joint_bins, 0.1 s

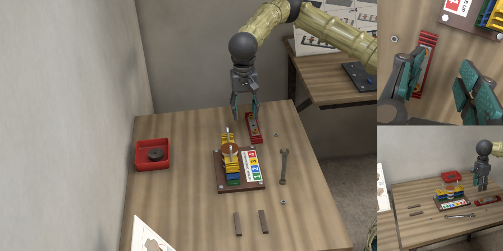R joints 122 58 76 112 -70 -95 -24, 650 -277 113, 1 0 -100, 98 -21 1, 52. Torso joints 432. Camera 1057 947 951, -14 -81 -56, -96 24 -11

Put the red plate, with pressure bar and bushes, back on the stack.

128 136 125 134 126 130 128 118 128
